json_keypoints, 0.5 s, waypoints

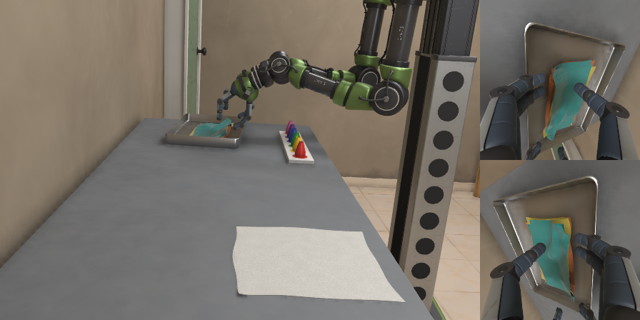R 568 -91 75, 42 0 -91, -91 5 -42, 44, tips 0 -31 146, 12 30 147, -12 30 147. L 567 103 76, 42 0 -91, 90 5 42, 44, tips 0 31 146, 12 -30 147, -12 -30 147. Base. Camera 423 1654 397, 6 -96 -28, -100 -8 5
{"right": {"points": [517.7, -90.7, 184.3, 596.7, -92.4, 88.6, 538.9, -89.1, 62.0], "thumb": [0.0, -31.1, 145.6], "index": [11.5, 29.7, 146.5], "middle": [-11.5, 29.8, 146.8]}, "left": {"points": [516.4, 103.4, 184.4, 596.1, 104.5, 89.2, 538.5, 101.1, 62.3], "thumb": [0.0, 31.0, 145.8], "index": [11.5, -29.7, 146.9], "middle": [-11.5, -29.8, 146.8]}, "base": [0.0, 0.0, 0.000]}

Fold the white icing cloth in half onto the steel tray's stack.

{"right": {"points": [514.6, -90.7, 224.8, 593.5, -92.5, 129.0, 535.5, -89.2, 102.4], "thumb": [0.0, -31.4, 145.6], "index": [11.5, 30.2, 146.5], "middle": [-11.5, 30.2, 146.8]}, "left": {"points": [513.7, 103.5, 225.6, 593.4, 104.7, 130.4, 535.7, 101.3, 103.4], "thumb": [0.0, 31.3, 145.7], "index": [11.5, -30.2, 146.8], "middle": [-11.5, -30.2, 146.7]}, "base": [0.0, 0.1, 0.000]}
